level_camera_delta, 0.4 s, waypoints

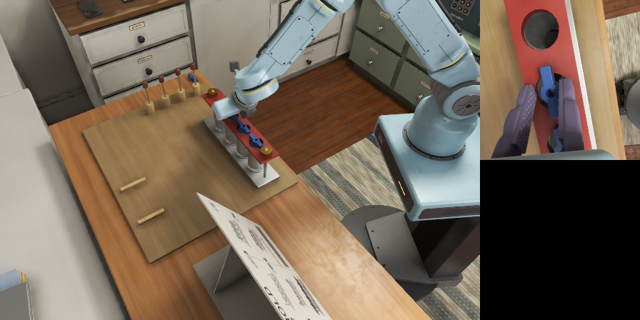R -26 711 776, -28 86 43, 85 2 52, 25. Camera 1703, -1 76 65, 100 2 0

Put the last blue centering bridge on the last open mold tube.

R500470505500499500503
